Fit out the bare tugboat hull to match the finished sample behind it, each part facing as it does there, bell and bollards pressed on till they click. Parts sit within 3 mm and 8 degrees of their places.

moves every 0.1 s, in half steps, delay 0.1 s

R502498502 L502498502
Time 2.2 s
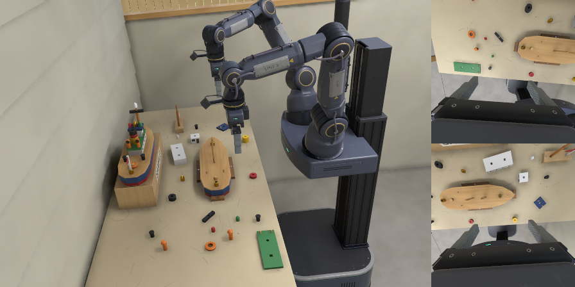C531 R489656617500600500493500600110e542592674 L502660517500600500493500600110e579586527

B502504500
B506515499
B511529498
B516542498
B520550498
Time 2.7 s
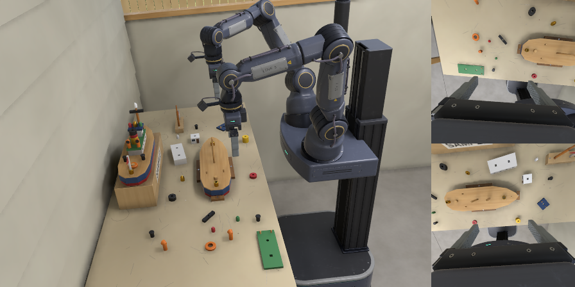C531 R486655609500600500493500600110e540592668 L499660509500600500494501600110e576586521

L502500498 B521553498
R502500500 B520551498
B518546498
B514535498
B509523499
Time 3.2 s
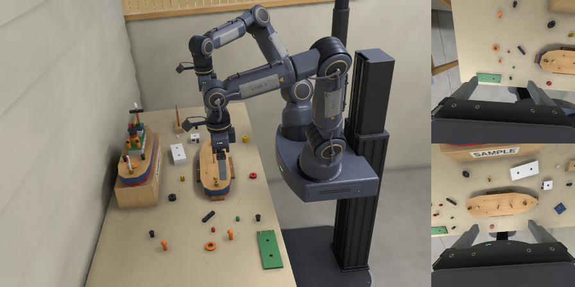C531 R477656582500600500494500600110e532592641 L490660481501600500494500600110e567586494

hold
hold
hold
hold
hold
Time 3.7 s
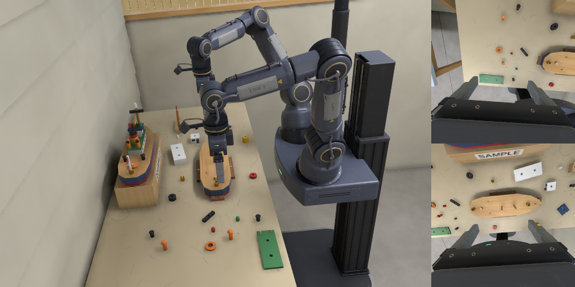C531 R476656579500600500494500600110e530591636 L489660479500600500495500600110e565586488

hold
hold
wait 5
L504498502
hold
hold
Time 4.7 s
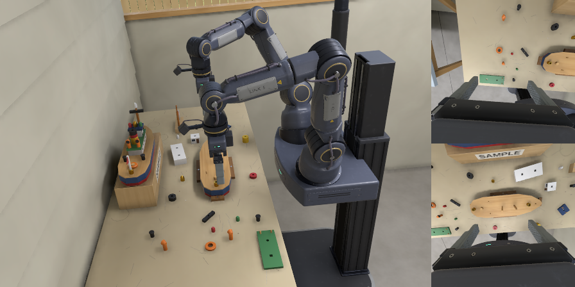C531 R476656578500600500494500600110e530592635 L489660478501600500494500600110e565586488

hold
L491520495500500500460
L478546488500500500460
L472572483500500500460
L472588481500500502460
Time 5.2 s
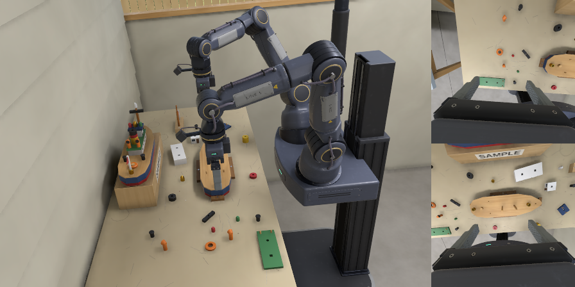C531 R476656578500600500494500600110e530592635 L486667477501600500494500600096e562587487

L474596483500500502461
L476598485
L478600488
L483602490
L487604491
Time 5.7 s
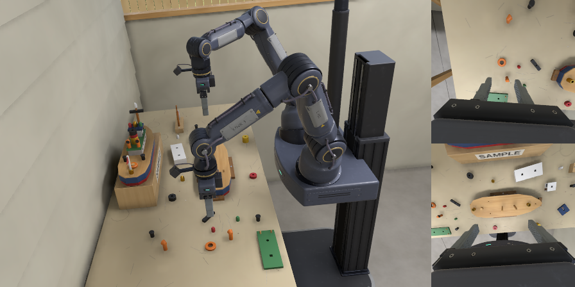C531 R476656578500600500494500600110e530592635 L479694472501600500494500600050e546593484

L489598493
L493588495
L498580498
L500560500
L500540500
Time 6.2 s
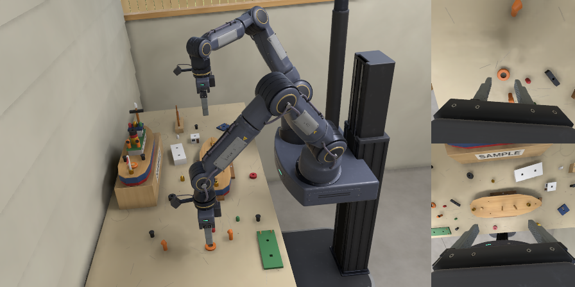C531 R476656578500600500494500600110e530592636 L476718471501600501494500600050e531603480

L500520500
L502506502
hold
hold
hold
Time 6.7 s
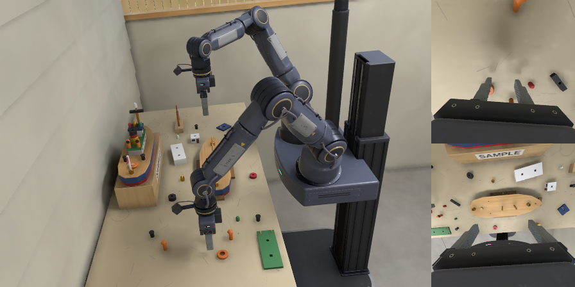C531 R476656578500600500494500600110e530592636 L476723471500600500494500600050e528605480

hold
hold
hold
L516490486
L533484470
L541488459
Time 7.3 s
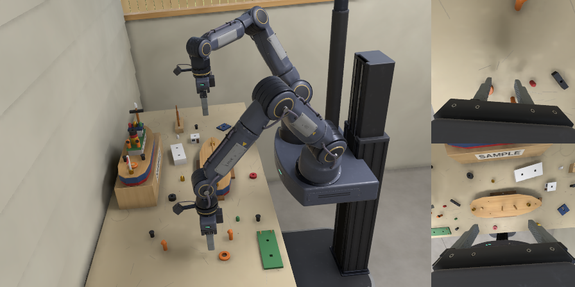C531 R476656578500600500494500600110e530592635 L478721469500600500495500600050e529605479

L542498461498500500500
L534506468
L522510479
L511506491
hold
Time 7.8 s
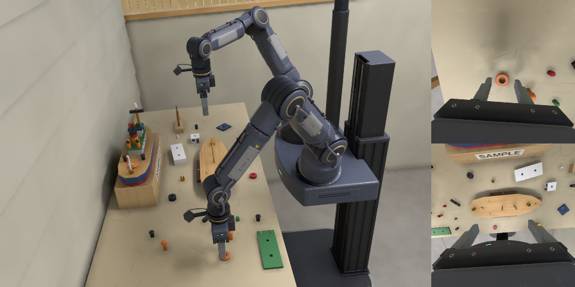C531 R476656578500600500494500600110e530592635 L486722460500600500494500600050e535603476

L502498502
hold
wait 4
L504512502
L506526501
L506530501
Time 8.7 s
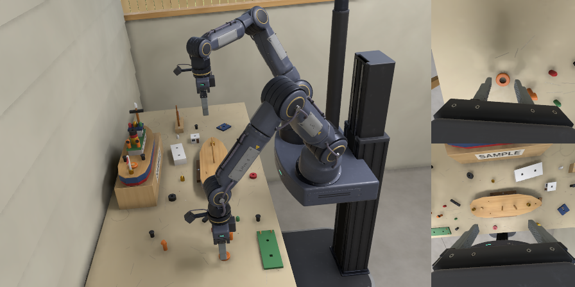C531 R476656578500600500494500600110e530592635 L487723460500600500494500600050e534604475

L504524500502500502500
L502512500
hold
hold
L502498502498500500472
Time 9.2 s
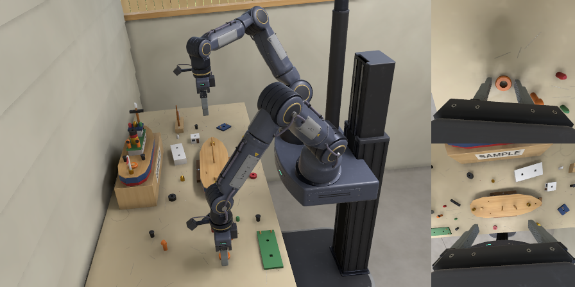C531 R476656578500600500494500600110e530592635 L487729460500600501494499600050e532607473

hold
hold
hold
hold
L500498502
